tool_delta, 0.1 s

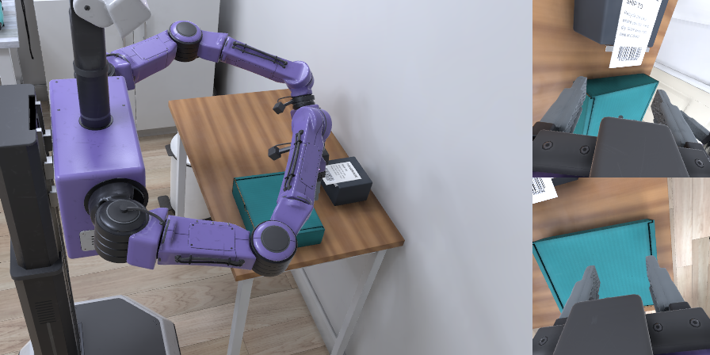R 235 990 1059, 14 99 4, 31 0 -95, 60. L 263 1024 1254, 28 73 -63, 30 -69 -66, 83. Base. Camera 1151, 9 67 73, 99 -13 0

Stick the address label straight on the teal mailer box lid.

R500500500 L504491502487501499493 B500500500
